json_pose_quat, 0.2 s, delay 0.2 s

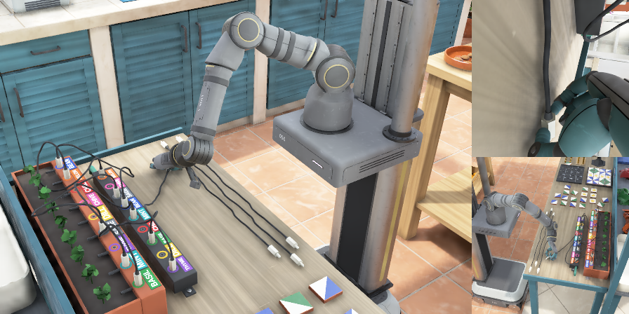R 471 -173 2, -42 -57 -70, 81 -59 0, 10, tips 14 23 90, 15 56 92, 5 36 62. Base. Camera 954 982 841, -44 -72 -54, -85 52 0
{"arm": {"position": [0.471, -0.173, 0.002], "rotation": [0.174, 0.822, 0.420, -0.342], "gripper": 0.010, "thumb": [0.014, 0.023, 0.090], "index": [0.015, 0.056, 0.092], "middle": [0.005, 0.036, 0.062]}, "base": [0.000, 0.000, 0.000]}

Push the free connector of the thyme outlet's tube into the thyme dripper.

{"arm": {"position": [0.470, -0.174, 0.000], "gripper": 0.004, "thumb": [0.014, 0.026, 0.090], "index": [0.016, 0.049, 0.092], "middle": [0.005, 0.037, 0.063]}}
